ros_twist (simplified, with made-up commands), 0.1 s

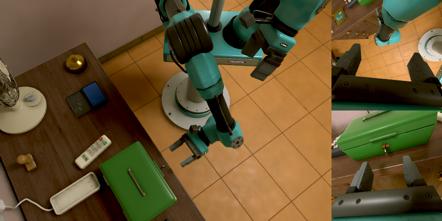R 662 -150 44, 59 -79 -17, -80 -59 -9, 60. L 483 27 393, 36 -38 -85, -93 -6 -37, 94. Camera 867 -181 936, -39 -3 -92, -6 100 0

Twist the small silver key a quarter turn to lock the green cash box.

finished: true
